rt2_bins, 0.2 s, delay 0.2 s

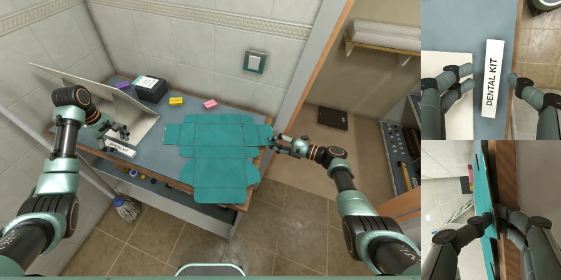R 622 -263 18, 55 80 -24, -13 -20 -97, 0, tips 0 -5 144, 12 8 146, -12 8 146. L 566 353 75, 5 -17 -98, -91 39 -12, 42, tips 0 30 145, 12 -29 147, -12 -29 147. Base. Head 0 52. Camera 129 0 657, 61 0 -79, 0 -100 0

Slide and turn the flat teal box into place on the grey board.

0 118 131 128 128 128 128 255 128 128 128 128 128 128 128 128 128 128 128 128 126 141 200 197 128 129 128 128 128 129 128 128 128 128 128 128 128 128
